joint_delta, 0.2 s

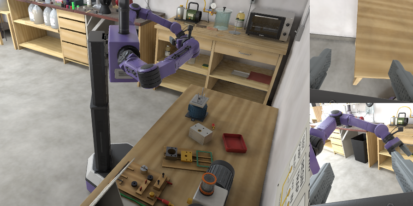R joints 137 77 58 128 20 -54 111, 366 -86 478, -8 99 -7, 99 8 8, 94. L joints 155 69 17 113 119 31 -36, 562 278 272, 57 -51 -64, -66 -75 0, 94. Torso joints 785. Base. Camera 5 -1495 934, 14 84 -53, 99 -13 6

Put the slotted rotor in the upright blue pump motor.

R500500500501500501500500 L503502498501499500500500 B500500441
